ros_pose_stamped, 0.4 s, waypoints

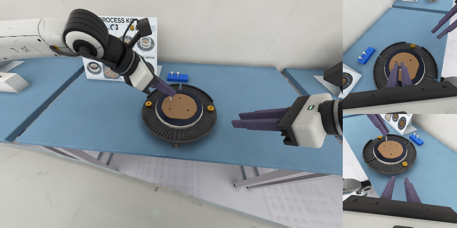R 397 -139 114, 37 53 -76, 82 -57 0, 33. L 446 104 137, 43 -49 -76, -75 -66 0, 9. Camera 142 19 413, 59 16 -79, 26 -97 0
right_pose: {position: {x: 0.3967, y: -0.1387, z: 0.1143}, orientation: {x: -0.833, y: -0.435, z: -0.303, w: 0.160}}
right_gripper: {position: 0.0327}
left_pose: {position: {x: 0.4456, y: 0.1038, z: 0.1367}, orientation: {x: 0.855, y: -0.386, z: 0.315, w: 0.142}}
left_gripper: {position: 0.0095}

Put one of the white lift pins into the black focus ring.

right_pose: {position: {x: 0.3975, y: -0.1389, z: 0.1146}, orientation: {x: -0.833, y: -0.436, z: -0.301, w: 0.162}}
left_pose: {position: {x: 0.4272, y: 0.1029, z: 0.1147}, orientation: {x: 0.850, y: -0.399, z: 0.309, w: 0.149}}
left_gripper: {position: 0.0003}
